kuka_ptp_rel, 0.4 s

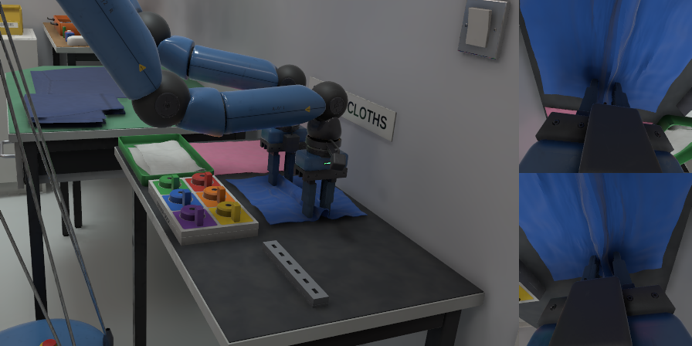R joints 2 26 69 0 -95 -92, 590 -231 13, 0 0 -100, 100 0 0, 29. L joints -28 42 41 0 -83 -63, 594 -52 13, 0 0 -100, -100 0 0, 29. Torso joints 633. Base. Camera 31 -1161 472, 39 85 -34, 92 -39 7

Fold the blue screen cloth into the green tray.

R: PTP_REL {A1 0.10, A2 -0.08, A3 0.12, A4 0.28, A5 0.01, A6 -0.05}
R: GRIP(21.6)
L: PTP_REL {A1 0.09, A2 -0.32, A3 0.58, A4 0.03, A5 -0.11, A6 -0.11}
L: GRIP(21.5)
